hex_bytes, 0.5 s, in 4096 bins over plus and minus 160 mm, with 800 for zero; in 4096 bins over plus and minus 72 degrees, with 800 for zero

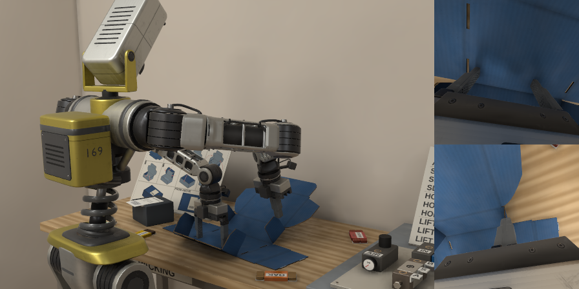R 179 520 1739, 21 96 19, 67 0 -74, 0. L -32 603 1754, 0 100 0, 66 0 -75, 110. Base. Camera 617, 0 17 99, 100 2 0

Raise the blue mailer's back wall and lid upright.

5767C58077FB8075B3FFF80080080080080080000A800800800
